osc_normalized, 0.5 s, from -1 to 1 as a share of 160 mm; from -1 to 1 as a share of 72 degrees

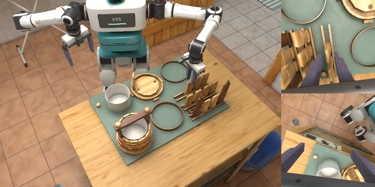R 340 -190 279, 0 0 -100, -69 73 0, 128. L 422 400 145, 0 0 -100, -87 -49 0, 33. Base. Camera 1320 127 1282, -58 -1 -81, 2 100 -2

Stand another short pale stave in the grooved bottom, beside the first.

[0.000, 0.000, 0.000, 0.000, 0.000, 0.000, -1.00, 0.000, -0.002, -0.271, 0.000, 0.000, 0.000, 0.49, 0.000, 0.000, 0.000]
